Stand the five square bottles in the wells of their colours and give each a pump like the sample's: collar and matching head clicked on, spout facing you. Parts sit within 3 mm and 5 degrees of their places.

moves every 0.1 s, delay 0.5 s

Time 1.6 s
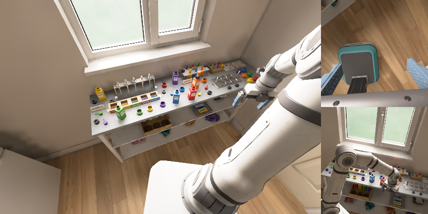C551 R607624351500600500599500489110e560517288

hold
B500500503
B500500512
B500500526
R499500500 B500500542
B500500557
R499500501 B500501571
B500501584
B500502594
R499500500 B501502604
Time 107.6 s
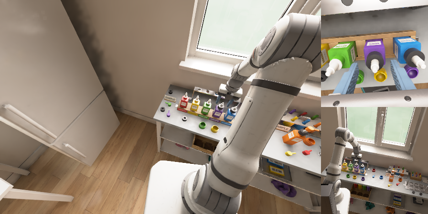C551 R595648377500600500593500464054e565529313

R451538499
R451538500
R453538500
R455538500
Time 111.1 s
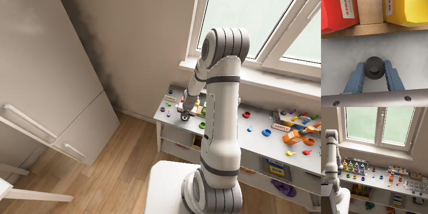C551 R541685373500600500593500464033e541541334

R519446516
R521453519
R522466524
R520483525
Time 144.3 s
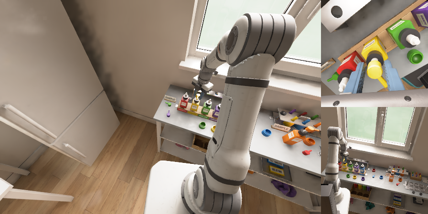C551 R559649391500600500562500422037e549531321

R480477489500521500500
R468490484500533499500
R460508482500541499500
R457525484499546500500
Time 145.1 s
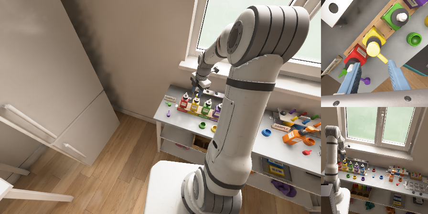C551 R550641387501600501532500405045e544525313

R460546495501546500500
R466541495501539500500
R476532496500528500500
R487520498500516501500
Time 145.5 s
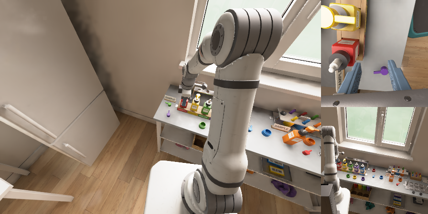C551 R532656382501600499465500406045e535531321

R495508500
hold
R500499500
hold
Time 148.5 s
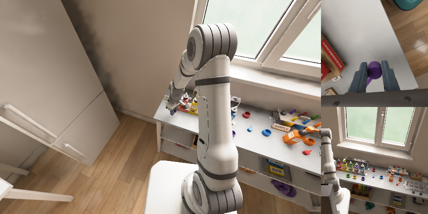C551 R524674378500600500437500423023e531537328

R542478493499451499500
R544478496499451500500
R547477501500452500500
R550476506500452500500
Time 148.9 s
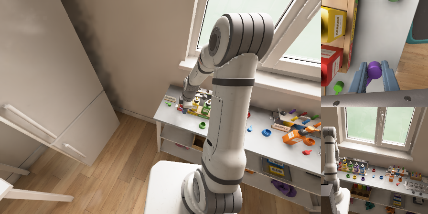C551 R540664374499600500500500400023e541530320

R551476509500451499500
R552476511500452499500
R552478511500453499500
R545484509500459500500
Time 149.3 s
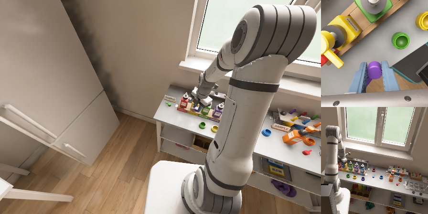C551 R558655371500600500565500424023e549525312

R533493507500469500500
R519499504500481499500
R509501502
R503500501
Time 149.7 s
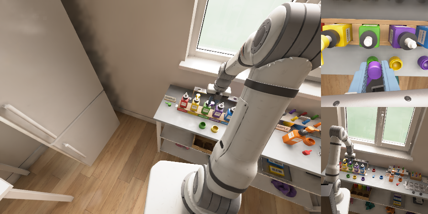C551 R580645374500600500598500483023e557525309

hold
hold
hold
R499507499
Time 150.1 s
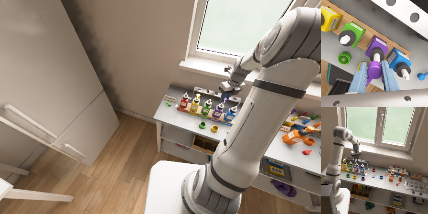C551 R594641377500600500596500528023e563526310

R499513499
R499515499
R500512500
R500512500
R500515500
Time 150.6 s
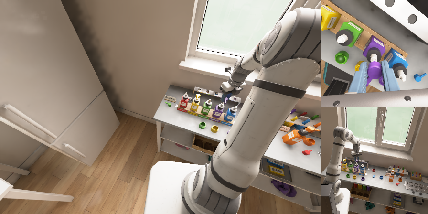C551 R595641378501600500596499530023e563527310

R500518500
R500519500
hold
hold
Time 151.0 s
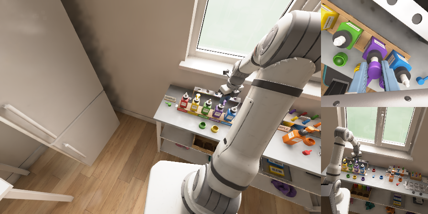C551 R595646377501600500596499529023e564528313

R500507500
R500501500
R500496500
R500493500
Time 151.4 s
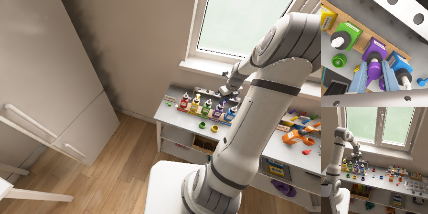C551 R595649378501600501596499529024e565529315

R501493500
hold
R500499500
hold
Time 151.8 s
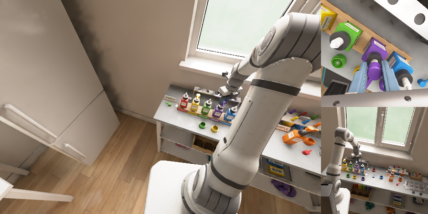C551 R595649378501600500596499529023e565529314

hold
hold
hold
R500504500500501500500
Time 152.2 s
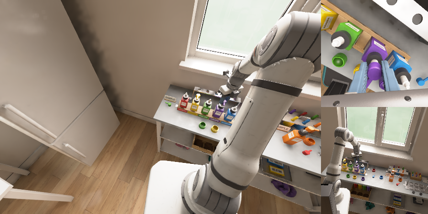C551 R595647378501600500596499529023e564529313

R500508500500502500500
R500507500
hold
R500501500
hold
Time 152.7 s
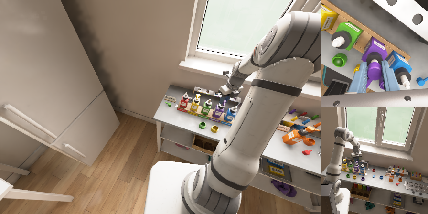C551 R595647378501600500596499529023e564529313

R500501500500500501522
hold
hold
R500499500
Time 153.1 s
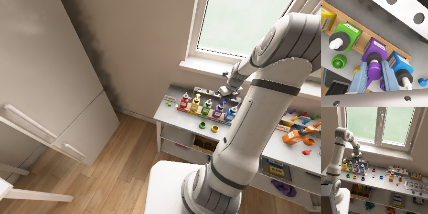C551 R595649378501600500596499528023e565529314

hold
hold
R500498500
R500490500
R502481499500499500500
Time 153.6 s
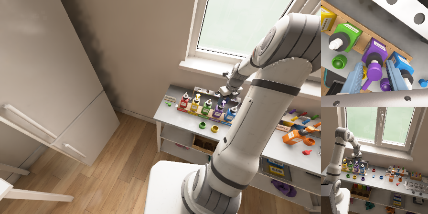C551 R595649378500600500596500528044e565530314

R511477495500492500500
R522479489500484500500
R536491482500473500500
R545506477500465500500
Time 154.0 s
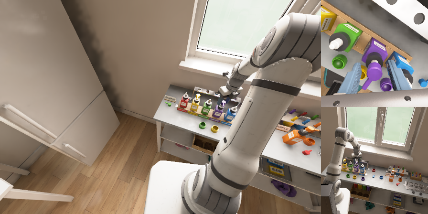C551 R595649378500600500596500528045e565529314

R548519476500461500500
R546528476500460500500
R542535477500459500500
R539540478500458500500
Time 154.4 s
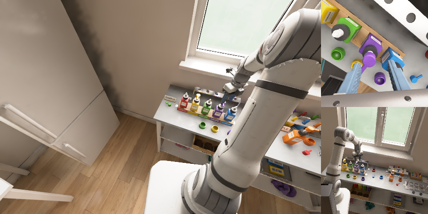C551 R601640375500600500590500543045e567527308

R538542479500458499500
R537542480500459499500
R535541481500460499500
R531539482500464500500
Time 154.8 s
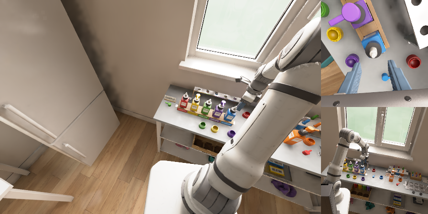C551 R621648365499600500554500584045e579531309

R523531486500473500500
R514523491500483500500
R506512497500492499500
R502504499
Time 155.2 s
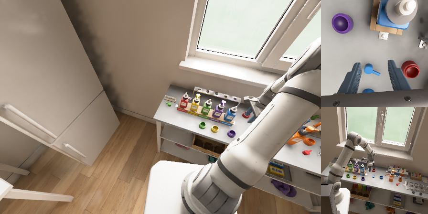C551 R636666356499600500497500600045e593542312

hold
hold
hold
hold
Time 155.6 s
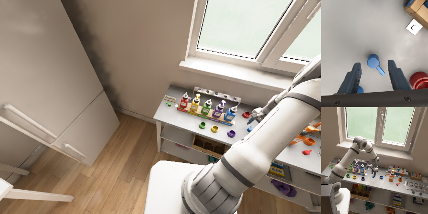C551 R645677351499600499465500594045e599548313

R499505500501499500491
R499511500501498500500
R500513500
R501512500
R500510500
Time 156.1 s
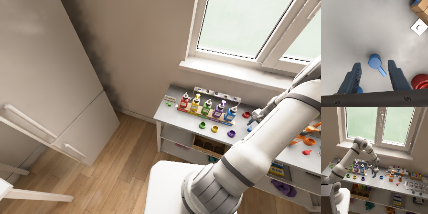C551 R645678351500600499463501593045e600548313

R500508500
hold
hold
hold
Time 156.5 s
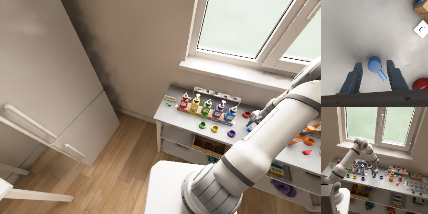C551 R645682351500600500461500592036e601550314

R500500500500500500464
hold
hold
hold
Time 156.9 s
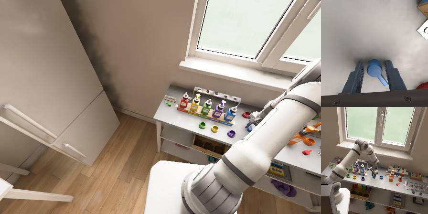C551 R645685351500600500461500592036e602553315

hold
hold
R499498500
R499489500500503500500
R497479501500508500500
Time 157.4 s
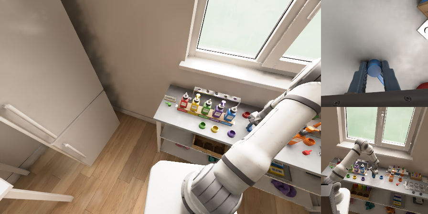C551 R645685351500600500461500592023e603553315

R493471504500522500500
R488468508500536500500
R486469510500544500500
R484471509499546500500
R485473509499546500500
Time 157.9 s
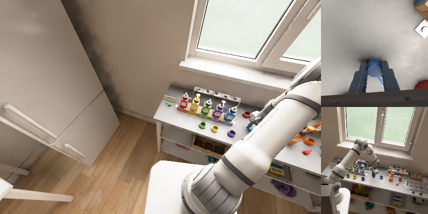C551 R645683351500600500464500593023e602551315

R485474510500547500500
R485475510500547501500
R485474509500547501500
R484474510500547500500
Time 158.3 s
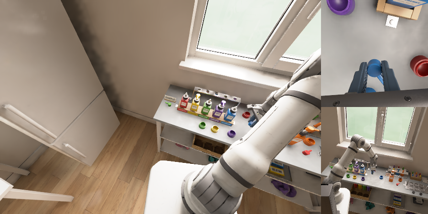C551 R639668355500600500523500597023e593542312

R484475509500547500500
R484475510500547500500
R484476510500547500500
R482478511500547500500
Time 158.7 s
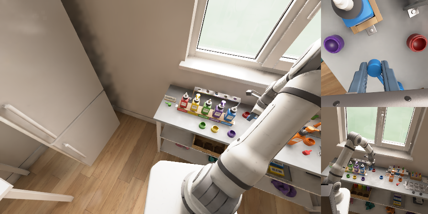C551 R633658359500600500579500561023e586536310

R480480511500547500500
R477484512500546501500
R476489512500543501500
R480496510500534500500
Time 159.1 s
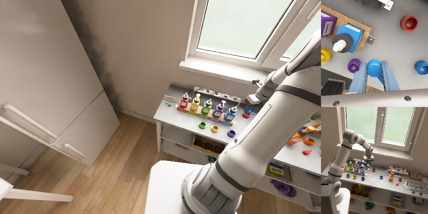C551 R627648363500600500600500507023e580532308

R486501507500524500500
R493502503500513500500
R497502501
hold
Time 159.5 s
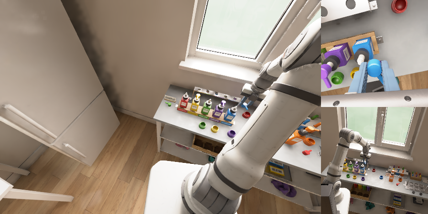C551 R617640368500600500578500438023e573528307

hold
hold
R500505500
R499511499
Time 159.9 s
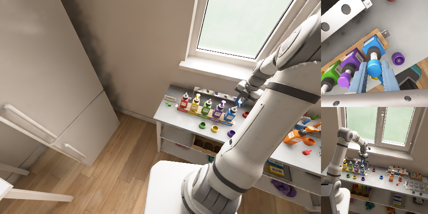C551 R613641370500600500562500422023e571528308

R499514500
R500513500
R500514500
R500515499
R500517499
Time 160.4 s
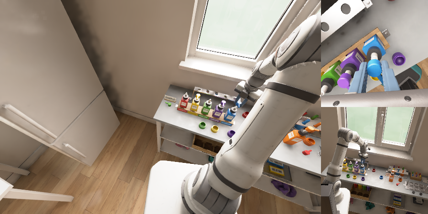C551 R613643370500600500562500422023e571528309

R500519499
hold
hold
R500508499
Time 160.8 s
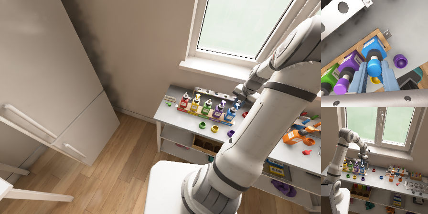C551 R613647370501600501562500422023e573530311

R500503499
R500498500
R500494500
hold
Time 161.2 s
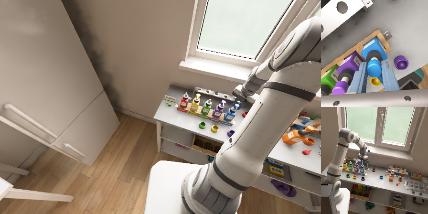C551 R613648371501600501562500422023e573530312

R500496500
hold
R500499500
hold
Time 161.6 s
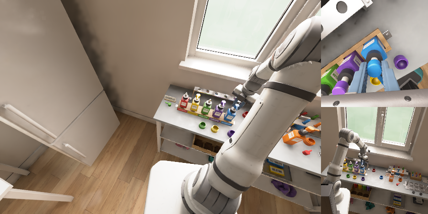C551 R613648370500600500562500422023e573530311

hold
R500503500
R500506500
R500505500
R500502500
hold
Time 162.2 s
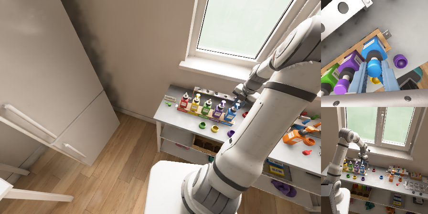C551 R613647370500600500562500422023e572530310

hold
R500500500500500500522
hold
hold
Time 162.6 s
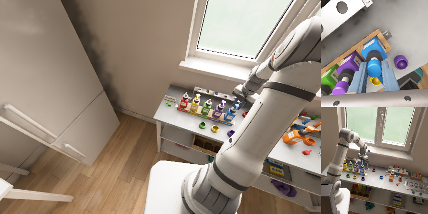C551 R613648370500600500562500422023e573530311

hold
hold
hold
R500494500
R500484500
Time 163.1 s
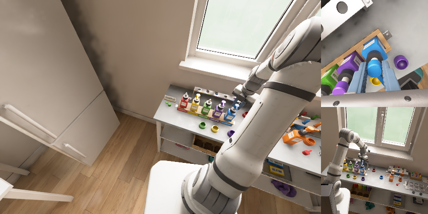C551 R613648370500600500562500422034e573530311

R507478495500496500500
R519479486501490499500
R534488476502483499500
R544499468502478499500
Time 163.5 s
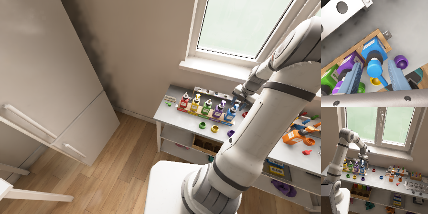C551 R613648370500600500562500422045e573530311

R549509465502475498500
R550515464503474498500
R550517464503474498500
R550517464503474498500
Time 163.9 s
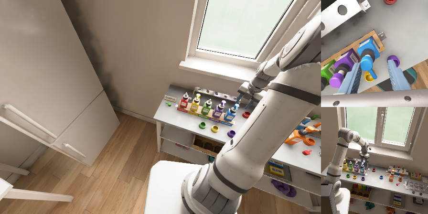C551 R620640365501600501572500431045e573527305

R549517464503474498500
R549517464503474499500
R549517464503475499500
R549517465503475499500
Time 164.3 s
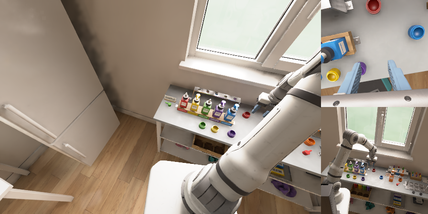C551 R641645350502600506592501461045e584529299

R548517465503474500500
R548517465503474500500
R549518466503474500500
R550518469503473500500
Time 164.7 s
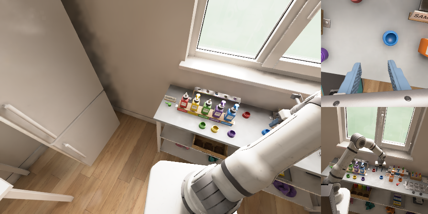C551 R661652335500599511600501497045e598536294

R551520477503469501500
R551524486503464502500
R544526495503461503500
R534527501503461503500
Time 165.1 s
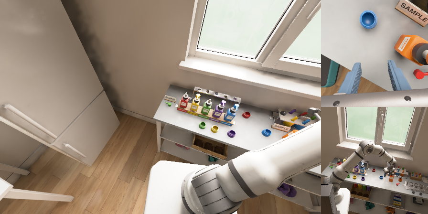C551 R679658322495599514596501530045e610544290

R522524503503466503500
R513520503502474502500
R506513502501484501500
R502505501
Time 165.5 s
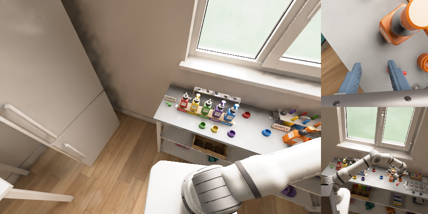C551 R702669314483598513566501575045e630572286

hold
hold
hold
R500506500501498500491
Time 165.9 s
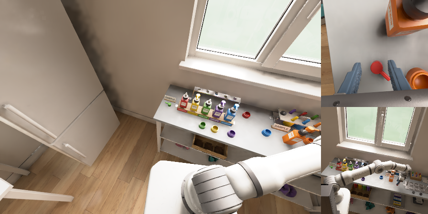C551 R708677314475596508533501595045e637594288

R500511500501497500500
R500514500500498500500
R500511501
R500509500
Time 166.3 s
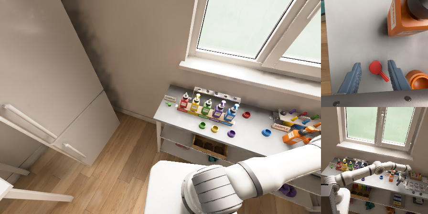C551 R709678315475597508532501595045e637595288

R500508500
R500505500
hold
hold
